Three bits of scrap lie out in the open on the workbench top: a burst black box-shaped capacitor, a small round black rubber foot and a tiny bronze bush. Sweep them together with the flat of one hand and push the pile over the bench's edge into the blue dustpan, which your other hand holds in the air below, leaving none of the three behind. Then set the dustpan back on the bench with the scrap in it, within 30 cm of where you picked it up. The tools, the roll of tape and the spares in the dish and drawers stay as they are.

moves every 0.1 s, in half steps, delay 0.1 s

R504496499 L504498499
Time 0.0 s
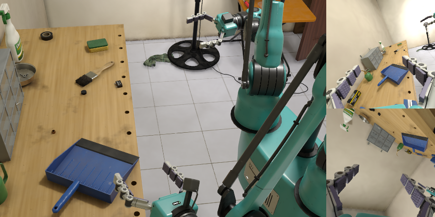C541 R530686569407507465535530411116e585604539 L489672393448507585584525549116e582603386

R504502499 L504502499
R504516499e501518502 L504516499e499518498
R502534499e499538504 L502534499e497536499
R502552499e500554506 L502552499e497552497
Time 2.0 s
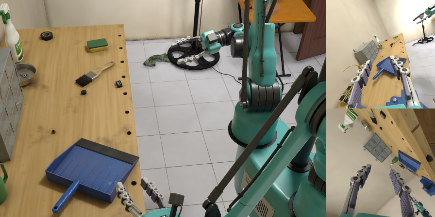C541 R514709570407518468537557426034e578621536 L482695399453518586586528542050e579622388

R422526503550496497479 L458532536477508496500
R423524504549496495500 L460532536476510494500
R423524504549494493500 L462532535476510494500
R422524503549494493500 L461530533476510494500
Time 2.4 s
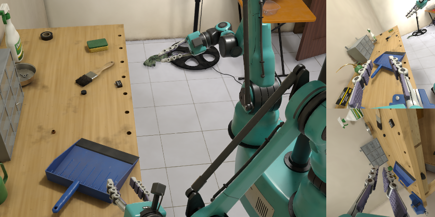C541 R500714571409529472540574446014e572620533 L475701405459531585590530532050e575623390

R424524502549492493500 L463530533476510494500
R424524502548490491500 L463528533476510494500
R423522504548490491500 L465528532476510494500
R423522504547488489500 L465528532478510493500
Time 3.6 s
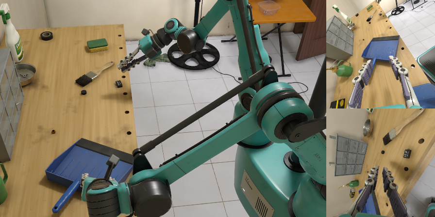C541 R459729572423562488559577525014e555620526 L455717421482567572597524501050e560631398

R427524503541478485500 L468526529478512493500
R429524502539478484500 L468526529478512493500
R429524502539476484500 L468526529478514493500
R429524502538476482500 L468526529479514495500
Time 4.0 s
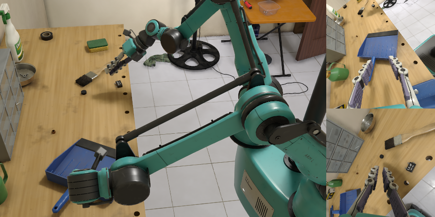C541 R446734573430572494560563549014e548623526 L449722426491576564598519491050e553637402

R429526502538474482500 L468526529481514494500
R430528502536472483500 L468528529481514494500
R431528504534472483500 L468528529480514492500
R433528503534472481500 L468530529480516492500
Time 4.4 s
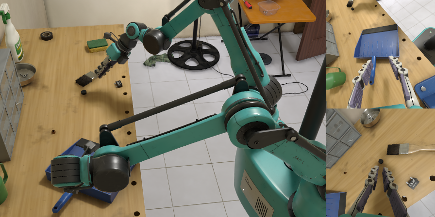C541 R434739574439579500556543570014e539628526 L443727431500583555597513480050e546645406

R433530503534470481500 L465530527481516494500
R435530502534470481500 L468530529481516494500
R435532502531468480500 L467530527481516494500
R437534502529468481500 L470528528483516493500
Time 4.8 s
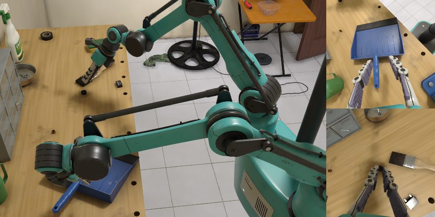C541 R422745574448585506546522586014e529635526 L437733436508589545595506470050e537657410

R439534503529468481500 L473528525485514495500
R443532501525468482500 L480522520490512495500
R453528500522472484500 L486516514492510496500
R470518498516480490500 L495508508496506499500
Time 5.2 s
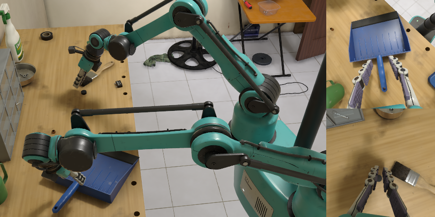C541 R412752575456589510530504595014e520644526 L432737440515592537593500462050e530674414

hold
R498498501
R502494499500500500500 L506496498
hold
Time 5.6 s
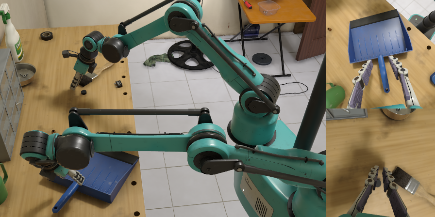C541 R410753575458590511526500597014e518646526 L432738440515592536592500461050e530676414

hold
hold
hold
R506492498 L508494497
L509494497
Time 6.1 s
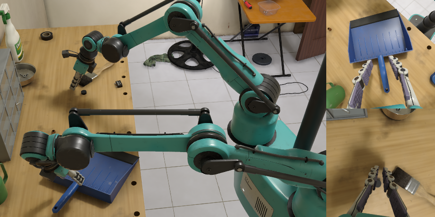C541 R410753575458590511526500597014e518646526 L432738440515592536592500461050e530675414

L508494497
hold
R502494499
hold
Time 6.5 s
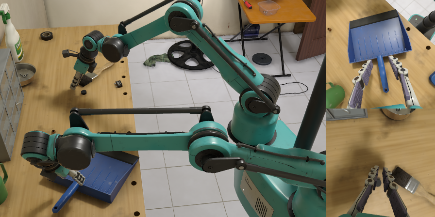C541 R410753575458590511526500597014e519645526 L432738440515592536592500461050e530674414

hold
R504496499
R504500499
R504506499
R502510499
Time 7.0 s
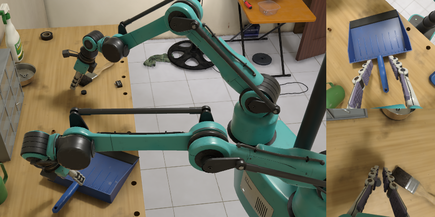C541 R410753575458590511526500597014e518645526 L432738440515592536592500461050e530674414

R502510499
R502510499
R502510499
R504510499
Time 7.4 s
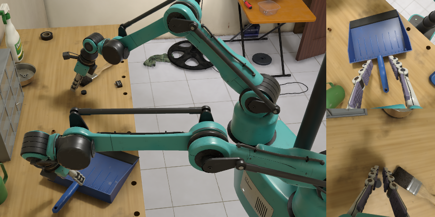C541 R410756575458590511526500597014e518647527 L432738440515592536592500461050e530674414

R504510499
R504510499
R502510499
R502510499
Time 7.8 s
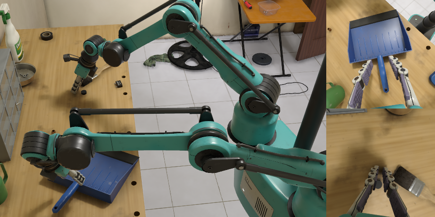C541 R410758575458590511526500597014e517648527 L432738440515592536592500461050e530674414

R502510499
R502496499
hold
hold
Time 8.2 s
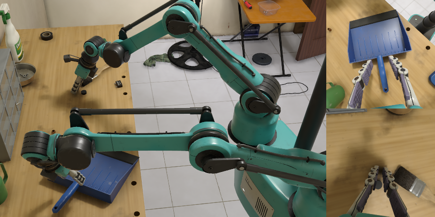C541 R410758575458590511526500597014e517648527 L432738440515592536592500461050e530674414

hold
hold
hold
L498516494496500501500
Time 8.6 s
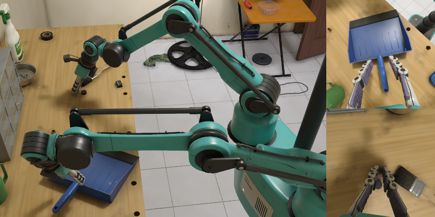C541 R410758575458590511526500597014e517648527 L432738440515592536592500461050e530674414

L495538491492498503500
L494564496489498506500
L499576503488498507500
L505574513489500506500
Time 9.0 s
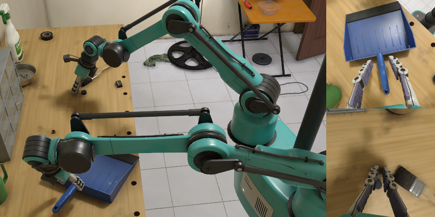C541 R410758575458590511526500597014e517648527 L431747439512594531593500462050e530676415

L509562518491500503500
L513542523
L514524522496500501500
hold
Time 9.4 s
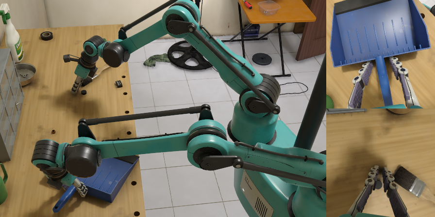C541 R410758575458590511526500597014e517648527 L432756443511595528593500462050e530675418

L507500508
hold
L503496501500500500490
L502496499500500500460
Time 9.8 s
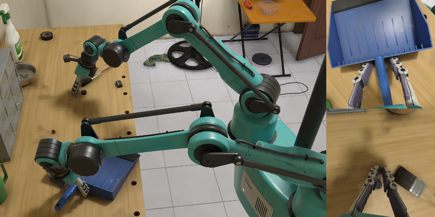C541 R410758575458590511526500597014e517648527 L433757444511596527593500462050e530674419

L502496499500500500460
L504496499500500500460
L504496499500500500463
hold
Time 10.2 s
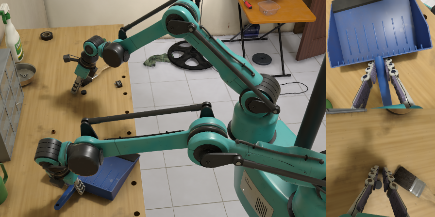C541 R410758575458590511526500597014e517648527 L433757444511596527593500462020e530675419

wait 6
L502492499
L502476499506500498500
L503456501511500496500
L504446501517500494500
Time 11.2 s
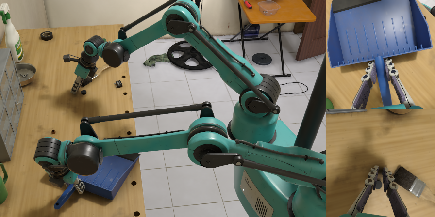C541 R410758575458590511526500597014e517648527 L432754444512595529593500462020e530675418

L504446499517500494500
L504460499
hold
hold
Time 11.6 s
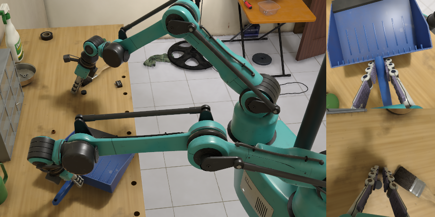C541 R410758575458590511526500597014e517648527 L432747444514592536593500462020e530675416

hold
L504496499502500499500
hold
hold
L522496513502496499500
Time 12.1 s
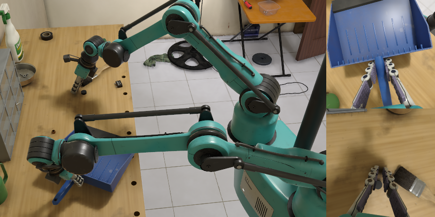C541 R410758575458590511526500597014e517648527 L432747444515592536593500462020e530675416

L544496527500492500500
L572496546500486500500
R504496499 L591494558500482500500
R516496496500506500500 L605496568500480500500
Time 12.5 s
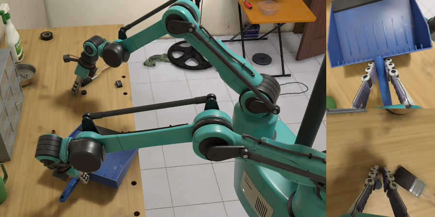C541 R410758575458590511526500597014e517648527 L440748450512592537595501468020e537659419

R530496495500512500500 L611496572500480500500
R538496495499518498500 L613496572499480498500
R538496493499522498500 L613496572501478497500
R532496495499532498500 L611496572501478497500
